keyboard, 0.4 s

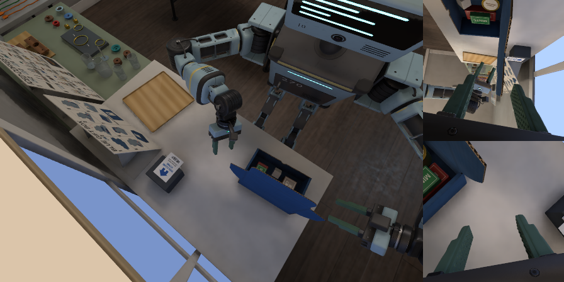R 37 735 285, -4 91 -41, -89 -22 -39, 60. L 357 619 44, -70 53 48, -62 -11 -77, 50. Base. Camera 915, -1 92 40, 100 1 0

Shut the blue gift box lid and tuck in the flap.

R> a29 r18 s57 k12 q19 j15 L> a45 f13 w17 i6 q4 j1
